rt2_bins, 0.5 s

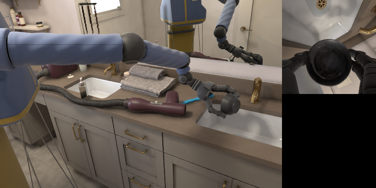R 1112 -118 94, 65 -62 -44, 75 43 51, 102, tips 0 -64 176, 15 61 178, -15 61 178. Camera 532 -1029 709, 13 88 -45, 98 -19 -9

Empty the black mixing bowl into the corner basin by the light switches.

0 132 123 130 192 162 138 108 128 128 128 128 128 128 128 128 128
